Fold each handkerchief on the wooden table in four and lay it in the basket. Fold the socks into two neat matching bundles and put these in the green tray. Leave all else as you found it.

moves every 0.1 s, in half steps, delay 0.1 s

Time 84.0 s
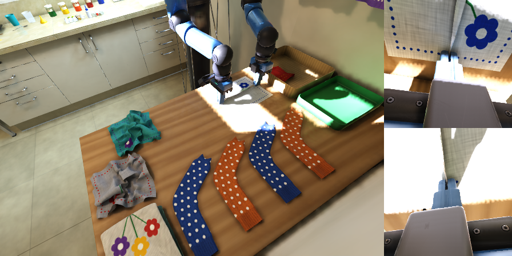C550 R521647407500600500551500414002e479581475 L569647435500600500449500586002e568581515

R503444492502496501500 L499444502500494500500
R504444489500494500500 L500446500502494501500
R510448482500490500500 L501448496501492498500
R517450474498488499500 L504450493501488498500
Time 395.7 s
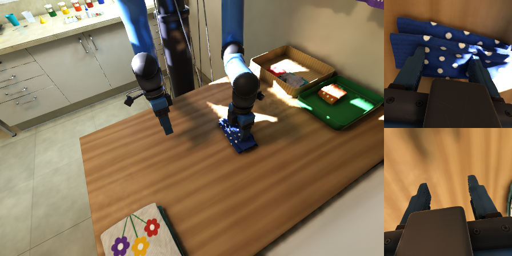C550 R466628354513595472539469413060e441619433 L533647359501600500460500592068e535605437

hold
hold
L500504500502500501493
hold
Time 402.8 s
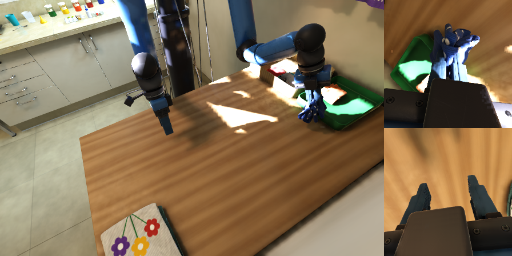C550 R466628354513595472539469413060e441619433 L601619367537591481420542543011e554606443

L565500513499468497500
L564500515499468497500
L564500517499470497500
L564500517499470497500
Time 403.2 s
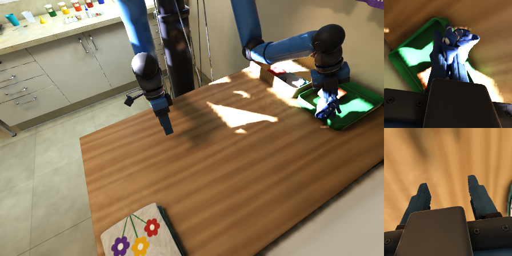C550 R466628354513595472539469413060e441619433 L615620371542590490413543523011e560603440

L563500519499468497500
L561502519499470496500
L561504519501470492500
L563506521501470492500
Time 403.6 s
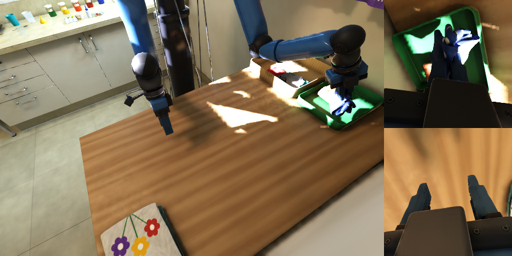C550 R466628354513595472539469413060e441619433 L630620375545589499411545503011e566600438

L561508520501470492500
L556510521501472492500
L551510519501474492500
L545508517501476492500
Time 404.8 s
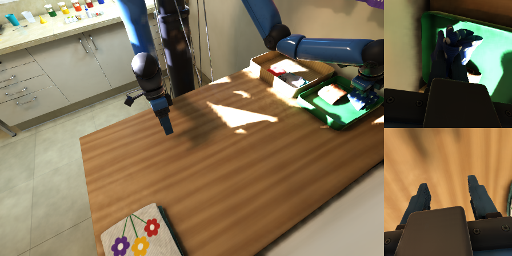C550 R466628354513595472539469413060e441619433 L656625384551583523424556467011e578590433

hold
L500498500
hold
hold
hold
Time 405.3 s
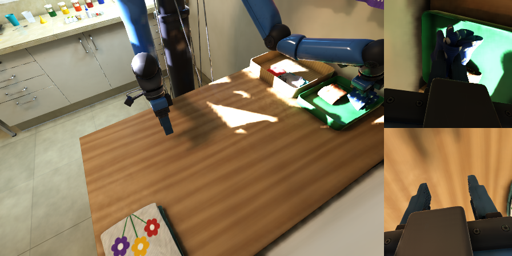C550 R466628354513595472539469413060e441619433 L655625384551583523424556466011e578590433

L500500500498498499500
hold
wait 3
L503500503501498498500
L508500507501496498500
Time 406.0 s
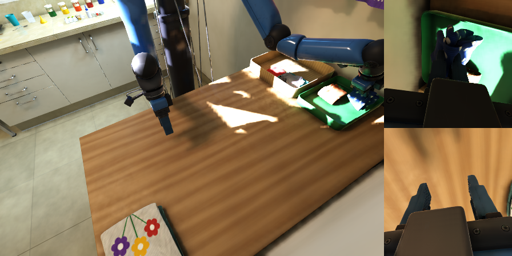C550 R466628354513595472539469413060e441619433 L656626384551583523425556466011e578590433

L512504508501496496500
L514506509501494496500
L514512509502492494500
L510514508503492492500
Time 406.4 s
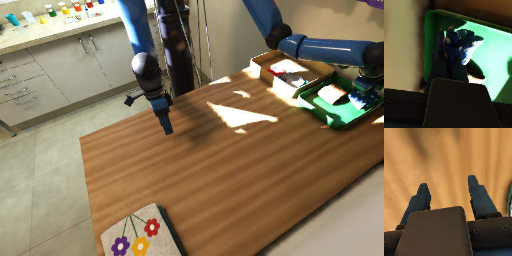C550 R466628354513595472539469413060e441619433 L658627386552581526427558464011e579589433

L501522504503494492500
L496526501502498494500
L490524499502500494500
L487520496
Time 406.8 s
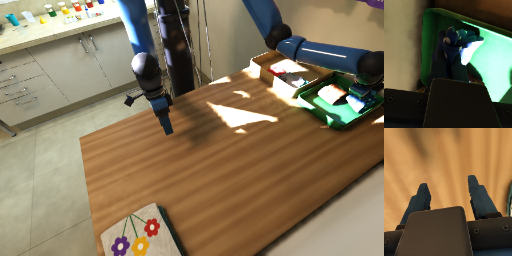C550 R466628354513595472539469413060e441619433 L659632387555578530431562464011e578589433

L482518492501500496500
L478516490501500496500
L474514489501498496500
L475512487501498496500
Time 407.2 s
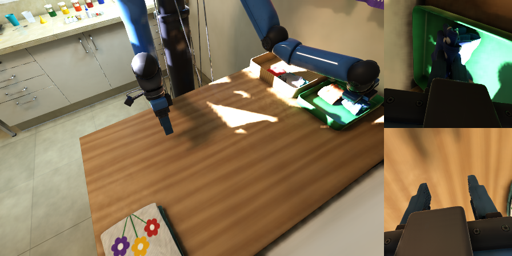C550 R466628354513595472539469413060e441619433 L654636385557576530432565464011e575591433

L475512487501500496500
L477514488501500496500
L477514488501498496500
L477512488501498496500
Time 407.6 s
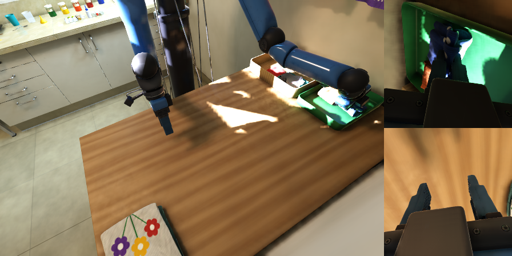C550 R466628354513595472539469413060e441619433 L649639382559574532434567465011e572591431

L479512489501500496500
L479512489501500496500
L480510491
L482508492499500497500
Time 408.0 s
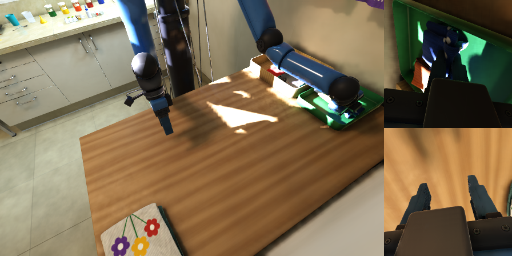C550 R466628354513595472539469413060e441619433 L644642379561573533436569466011e570591430

L485508493
L491504495501500498500
hold
hold
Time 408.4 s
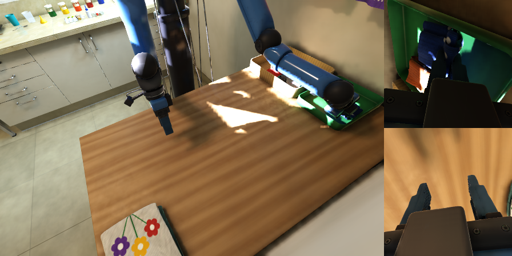C550 R466628354513595472539469413060e441619433 L641643378561572532436569467011e568592429

hold
L500498500500500500513
L498498499500500500525
hold
L497498501
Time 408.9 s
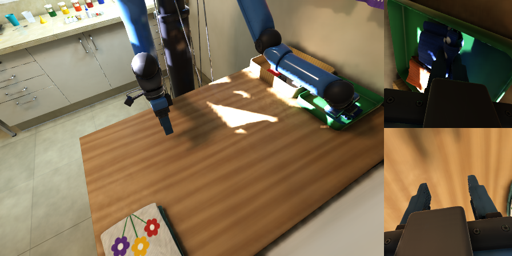C550 R466628354513595472539469413060e441619433 L641643378561572532436569467018e568591429

L497496501
L498496499
L498496499
L498496499
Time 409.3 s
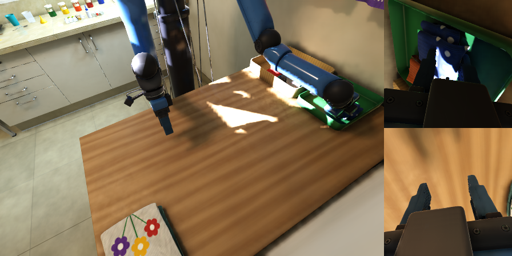C550 R466628354513595472539469413060e441619433 L641643378561572532436569467036e568592429

L494496498
L489494494
L485490493
L482486492
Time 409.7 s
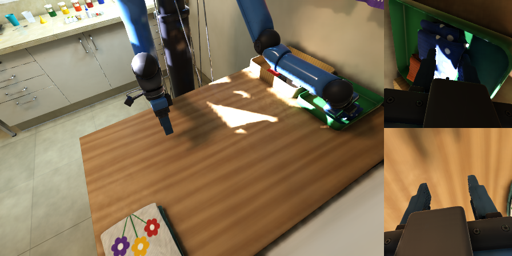C550 R466628354513595472539469413060e441619433 L639642377561572532436569467036e567592429

L480480491499500502500
L480474491499498504500
L482470492496500505500
L484468492496500507509
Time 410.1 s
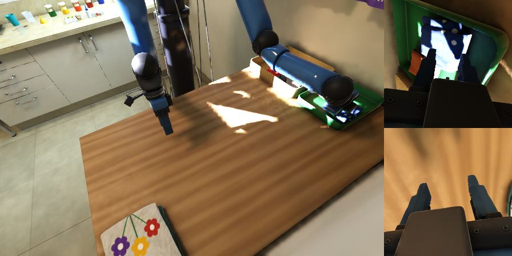C550 R466628354513595472539469413060e441619433 L635637375560573532435568466036e565592428

L483472494497502509500
L484474492497506509500
L483478494497508508500
L485480495497510508500
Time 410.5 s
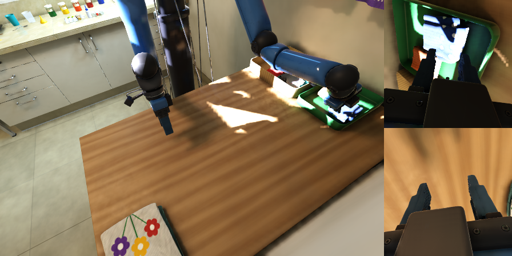C550 R466628354513595472539469413060e441619433 L631631373556578528430562466044e564593429

L485480495497510508500
L484480497497510508500
L484482499497510508500
L483484501497510508500
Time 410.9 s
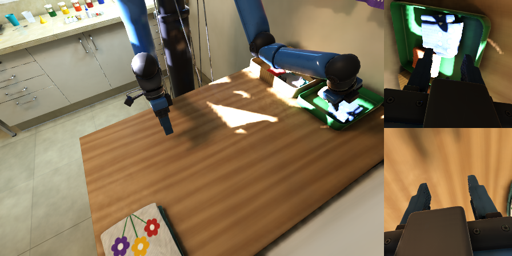C550 R466628354513595472539469413060e441619433 L627626372553582521424557470045e563595430

L483486501497510508500
L483486501497510508500
L485488501497510508500
L484490503497510508500
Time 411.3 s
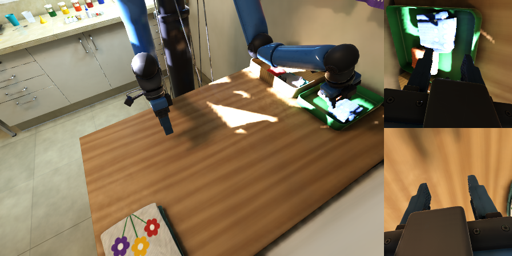C550 R466628354513595472539469413060e441619433 L624623372550585516418552476045e562597432

L486492504497510508500
L489494502498508506500
L491498501499506504500
L495500503
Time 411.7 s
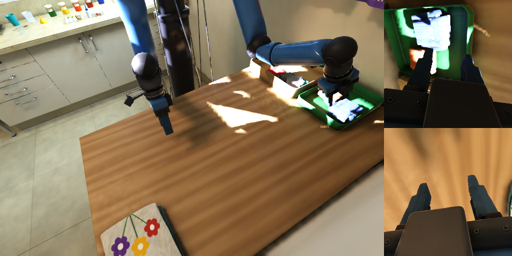C550 R466628354513595472539469413060e441619433 L621622373547588511414548481045e562598434

L497498501
L500498500499500502500
hold
L499500502
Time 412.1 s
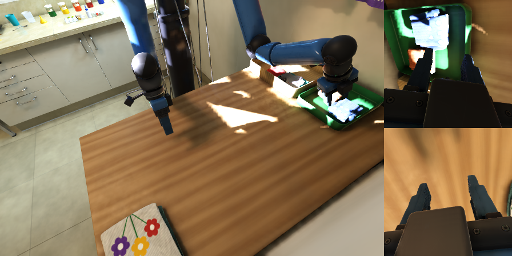C550 R466628354513595472539469413060e441619433 L620622373546588510414547481045e562599434

R500500500500500500520 L497500501500502500525
L489498502500506500500
L479494506500512500500
L466492512500520500500
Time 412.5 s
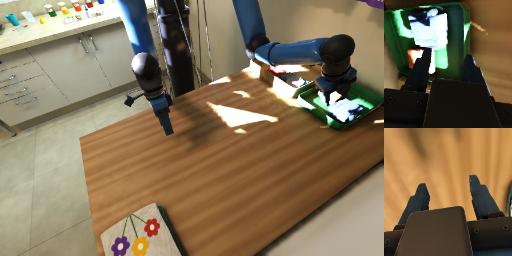C550 R466628354513595472539469413071e441619433 L619621373546588508413547484056e561599435

L457494515501526503500
L450494517501532503500
L445492519499536502500
L442494521499536502500
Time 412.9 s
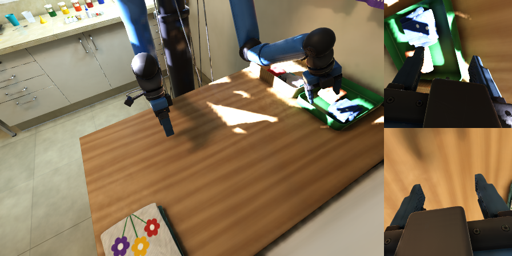C550 R466628354513595472539469413080e441619433 L609620377546589498411546503070e556605441

L442496521501536503524
L444500521501536503500
R500498500500500500514 L444500521501536503500
L446502522501536503500
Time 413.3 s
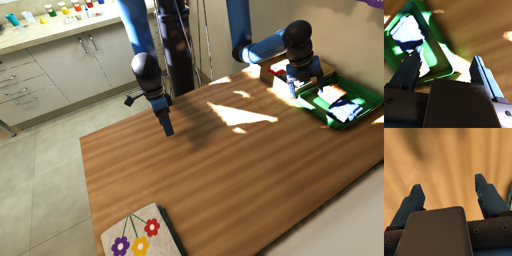C550 R466628354513595472539469413080e441619433 L596619381542590486415544528081e550611451

L446504524501536503500
L446506524501536503500
L447508525501536503500
L447510525502538501500
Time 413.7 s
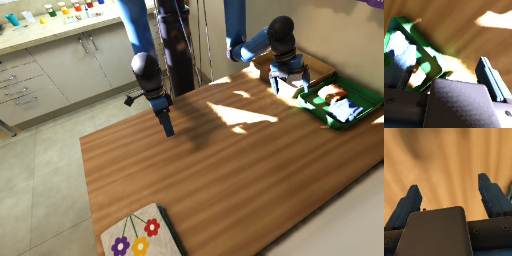C550 R466628354513595472539469413094e441619433 L584620386535590476426543551094e545615460

L447512525504536501500
L454514525503532503500
L459514522501530503500
L469510517499524502500
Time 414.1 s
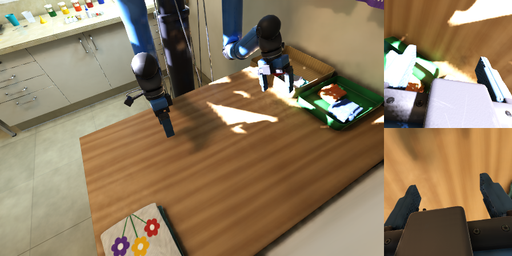C550 R466628354513595472539469413094e441619433 L573623392527591469442541570094e541618470

L479506512499516502500
L490504505
hold
hold
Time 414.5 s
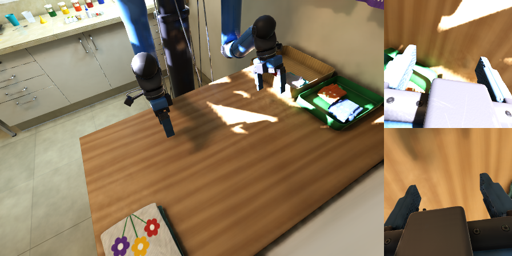C550 R466628354513595472539469413094e441619433 L569624394523591466449541575094e540619475

hold
hold
hold
hold
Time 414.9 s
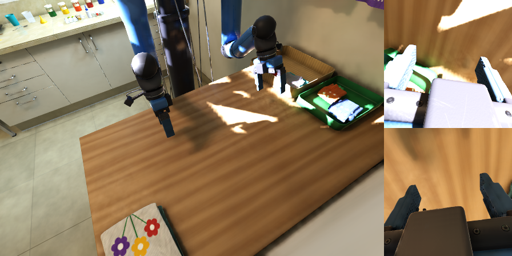C550 R466628354513595472539469413094e441619433 L569624394523591466448541575094e540619475

hold
hold
hold
hold
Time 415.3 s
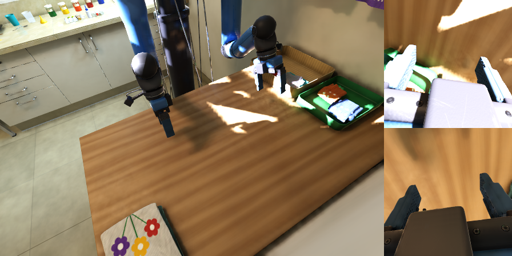C550 R466628354513595472539469413094e441619433 L569624394523591466448541575094e540619475

done
